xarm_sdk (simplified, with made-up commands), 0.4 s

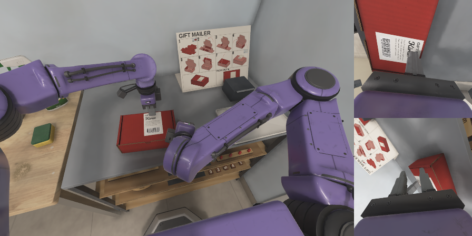R 400 -90 137, 77 -15 -62, -53 37 -76, 34. L 533 2 96, 0 -1 -100, 100 -7 0, 0. Base. Head -12 51. Camera 125 -17 548, 61 -13 -78, -21 -98 0
right.set_servo_cartesian([399.7, -89.7, 136.7, -129.0, 11.9, -110.7])
right.set_gripper_position(310)
left.set_servo_cartesian([532.8, 2.4, 95.9, -179.9, 0.3, 86.0])
left.set_gripper_position(0)
base.move(0.0, 0.0, 0.0)
head.move(-12.3, 51.1)

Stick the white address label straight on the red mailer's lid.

right.set_servo_cartesian([432.4, -144.9, 155.2, -138.8, 19.3, -126.4])
right.set_gripper_position(365)
left.set_servo_cartesian([501.7, 4.8, 93.4, -179.9, 0.1, 85.8])
left.set_gripper_position(375)
head.move(-12.1, 51.1)
